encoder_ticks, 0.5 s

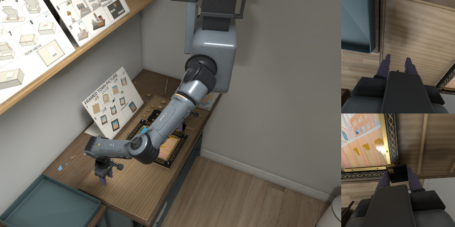R joints -17 30 -63 116 18 -81 59, 125 -82 99, 1 0 -100, -18 -98 0, 49. L joints 43 48 -70 73 -64 -23 87, 452 364 104, 0 0 -100, -30 -95 0, 42. Torso joints 644. Base. Camera 29 1192 1370, 9 -73 -68, -99 -15 2
1854,2392,1336,3369,2255,1121,2718,49,2538,2592,1248,2883,1324,1787,3041,42,644,0,0,2048

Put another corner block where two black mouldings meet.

1877,2348,1283,3290,2299,1155,2786,39,2539,2592,1248,2882,1324,1788,3040,42,644,0,0,2048
